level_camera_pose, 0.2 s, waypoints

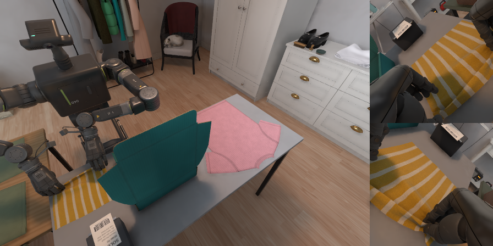R -573 767 359, 4 100 4, 72 0 -69, 0, tips 15 42 125, 22 52 126, 4 50 125, -12 47 122, -27 49 109. L -435 742 465, -3 100 -6, -37 4 93, 39, tips 13 -19 122, 24 -72 129, 3 -74 126, -12 -73 122, -28 -75 109. Base. Camera 782, -1 71 71, 100 1 0
R357692340504600504572500431000t500500500i500500500m500500500r500500500l500500500 L391686366497600494463504593039t500500500i500500500m500500500r500500500l500500500 B500500500

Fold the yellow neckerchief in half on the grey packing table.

R357692340503600504572500431000t508549466i496469483m501486492r500501500l500501500 L391686366497600494463504593041t501500500i499495498l500499500
